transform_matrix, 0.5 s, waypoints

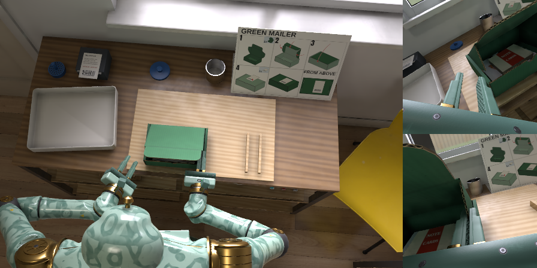R 442 -176 107, 99 -10 -7, -10 -99 -2, 2. L 408 82 145, 87 -33 -36, -48 -69 -54, 24. Base. Camera 48 -162 1516, 32 -1 -95, -1 -100 0
right matrix: 0.069 -0.103 0.992 0.442 -0.027 -0.994 -0.102 -0.176 0.997 -0.020 -0.071 0.107; gripper: 0.002
left matrix: 0.068 -0.484 0.873 0.408 -0.641 -0.691 -0.333 0.082 0.764 -0.537 -0.357 0.145; gripper: 0.024
base: 0.000 0.000 0.000

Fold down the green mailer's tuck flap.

right matrix: 0.069 -0.104 0.992 0.442 -0.028 -0.994 -0.102 -0.176 0.997 -0.021 -0.071 0.107; gripper: 0.000
left matrix: -0.140 -0.775 0.616 0.413 -0.850 -0.225 -0.476 0.060 0.507 -0.591 -0.627 0.216; gripper: 0.046
